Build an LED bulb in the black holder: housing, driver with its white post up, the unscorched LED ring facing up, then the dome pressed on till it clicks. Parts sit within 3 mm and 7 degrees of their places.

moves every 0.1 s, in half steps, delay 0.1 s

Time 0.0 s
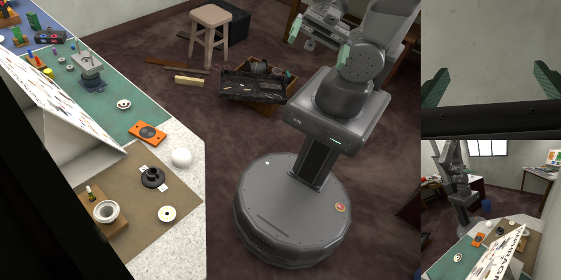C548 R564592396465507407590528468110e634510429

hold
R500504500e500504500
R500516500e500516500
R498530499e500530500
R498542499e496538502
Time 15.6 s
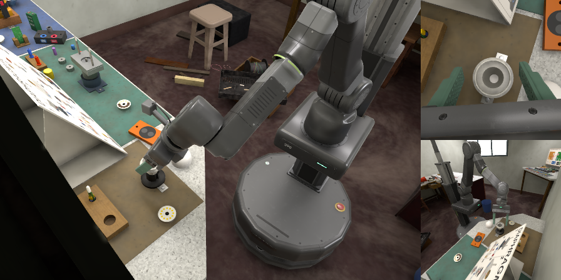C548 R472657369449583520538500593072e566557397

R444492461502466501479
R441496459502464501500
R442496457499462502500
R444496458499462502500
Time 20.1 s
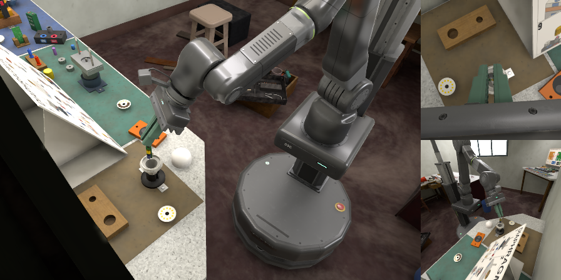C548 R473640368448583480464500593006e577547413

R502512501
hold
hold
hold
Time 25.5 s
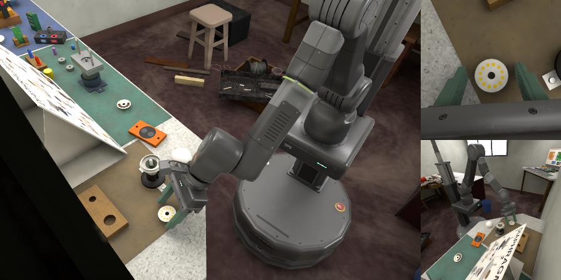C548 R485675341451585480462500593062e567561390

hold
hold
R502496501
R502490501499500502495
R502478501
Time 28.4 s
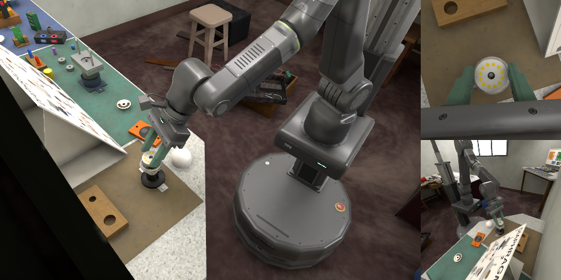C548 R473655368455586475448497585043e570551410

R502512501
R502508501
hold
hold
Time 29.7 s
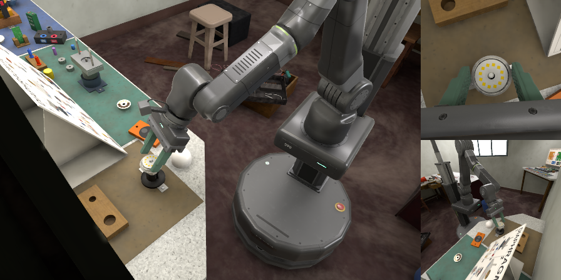C548 R473658368455586475448497585053e568552409

R502494501
R502488501
R506478505499498502522
R511470508
R525480523500492500500
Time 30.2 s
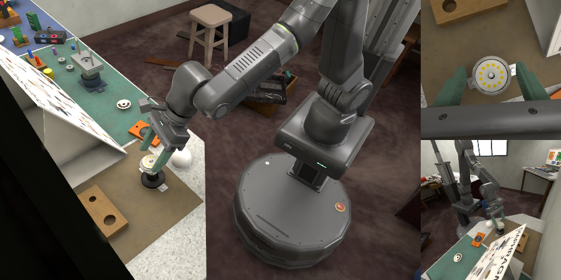C548 R473656368455585475448497585074e570551410

R545506543500484497500
R559524558498478499500
R565530563498476499500
R562528558498478499500
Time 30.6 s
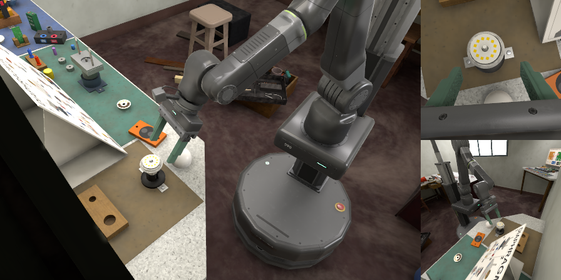C548 R482656377458585469439498579075e575547416

R553524549498482499500
R541518538500486497500
R530512527501490498500
R519508519501492498500
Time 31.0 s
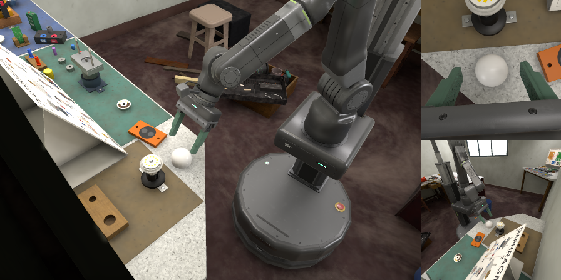C548 R493662388464585463428500570075e578545422

R512504511
R506502505500498500500
hold
hold
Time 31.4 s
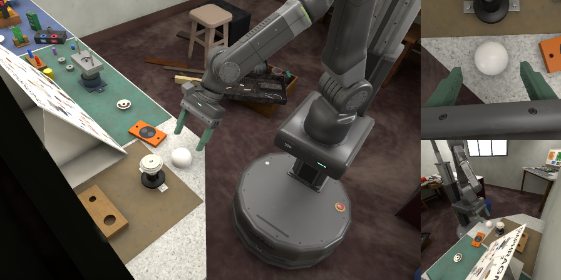C548 R496663391466586462426500567075e579544424

R498506499
R496514495
R491526488
R489534484
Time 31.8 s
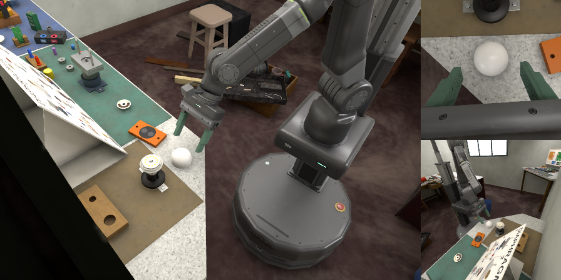C548 R496665390466586462426500567075e577545423

R487536483
R489534484
R491528488
R493520490
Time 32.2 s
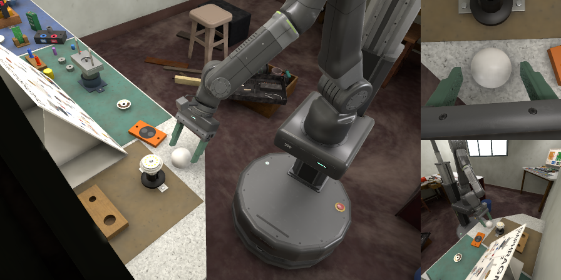C548 R493673387466586462426500567075e570549419

R495514494
R498508496
hold
hold
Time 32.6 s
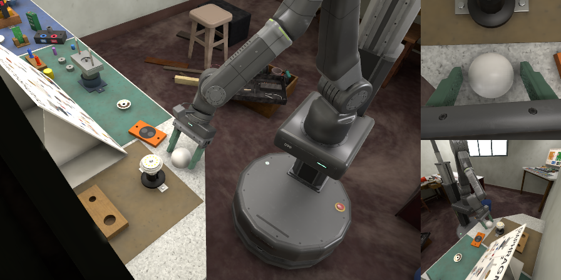C548 R491677385466586462426500567075e566551417

R502498501500500500478
hold
hold
hold
hold
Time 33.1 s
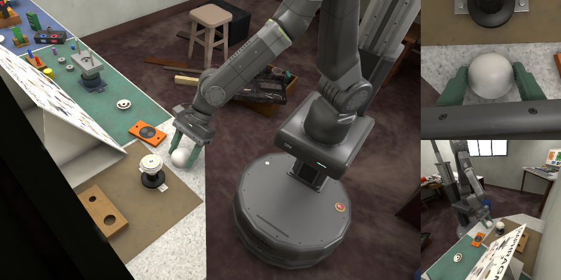C548 R491677385466586462426500567058e566551417

hold
R503496500
R503490500500500500496
R502482501
R502464501
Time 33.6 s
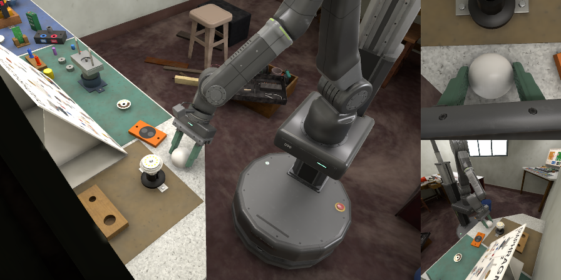C548 R491676385466586462426500567056e566551417

R500446500
R500430497
R495422494500502500500
R481428481502504501500
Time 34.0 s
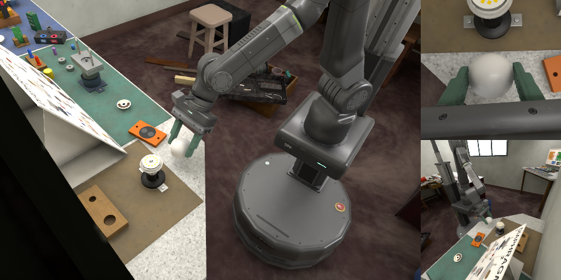C548 R491663385466586462426500567056e574547420

R469442467502506501500
R454462454502508501500
R446476445502510501500
R448486446500510500500
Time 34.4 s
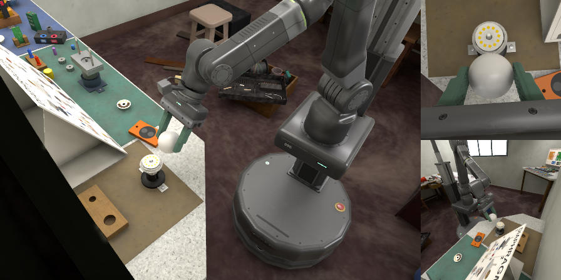C548 R482652377464586465429499571056e577546419

R456492455500508500500
R471500471502506501500
R486506485
R496508495
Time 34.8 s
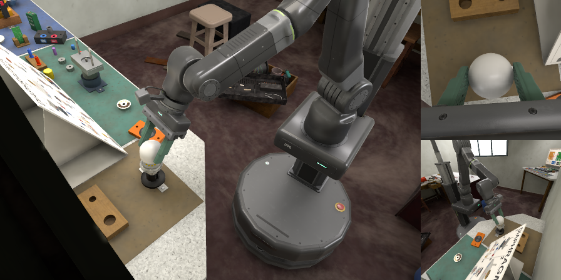C548 R474651368462587468434498575056e570550413

R500506500
R502504501
hold
hold
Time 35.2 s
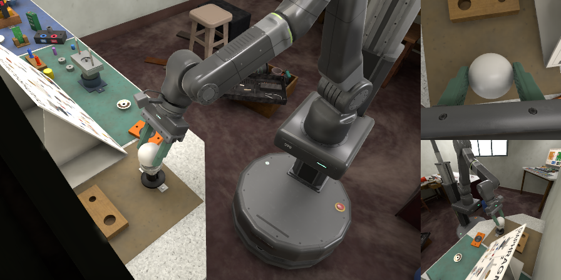C548 R473653368462587468434498575056e569551412

hold
R503506502
R503514502497500500500
R503518500
R503518500
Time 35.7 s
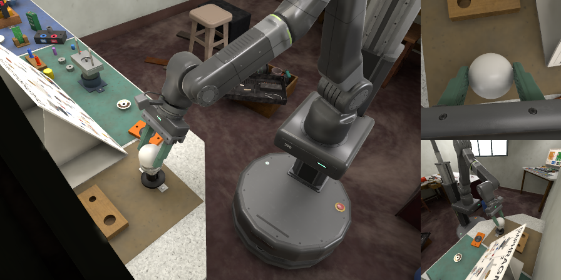C548 R473655368462586467434499575056e568551411

R503514500
R502508501
R502504501
hold
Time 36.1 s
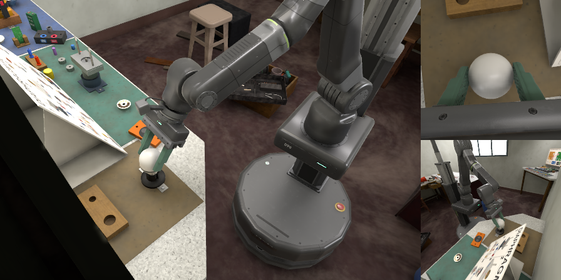C548 R473658368462586467434499575056e567552411

hold
hold
R502498501500500500511
hold
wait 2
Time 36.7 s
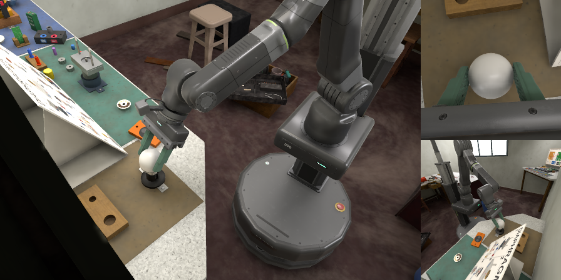C548 R473658368462586467434499575056e566552410

hold
hold
R504494501
R504486501
R503474500
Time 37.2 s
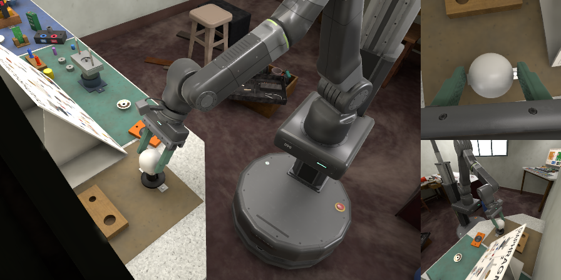C548 R473658368462586467434499575067e567552411

R500460500
R503456500
R503462500
R503474500500500500460
